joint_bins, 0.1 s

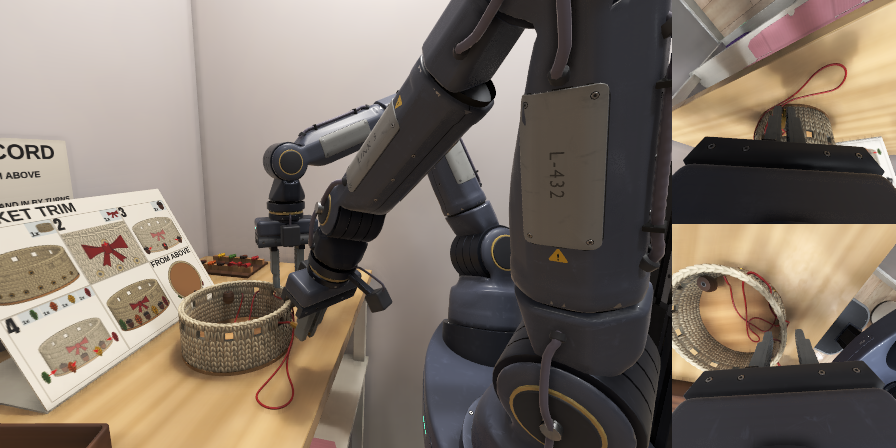R joints -27 30 1 93 -20 68 -86, 442 -54 115, 0 0 -100, -84 -55 0, 32. L joints -31 14 1 129 -38 27 28, 371 49 73, 36 -22 -91, 53 85 0, 7. Torso joints 402. Base. Camera 213 520 347, 22 -95 -20, -97 -23 1

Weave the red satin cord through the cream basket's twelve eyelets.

129 129 128 131 127 124 128 74 128 128 128 128 128 128 128 0 128 128 128 128
